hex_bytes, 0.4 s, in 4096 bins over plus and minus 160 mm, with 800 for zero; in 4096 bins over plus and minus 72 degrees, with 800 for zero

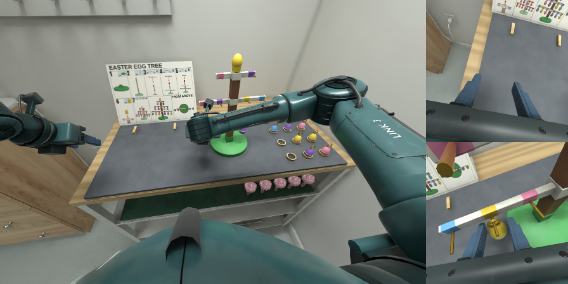R -32 367 433, 0 67 75, 100 0 0, 38. L -399 313 315, -8 82 56, 99 0 14, 56. Base. Camera 1339, 0 70 72, 100 0 0

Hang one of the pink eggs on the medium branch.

68793B604800800800A7B8008008008008008007DB800800800
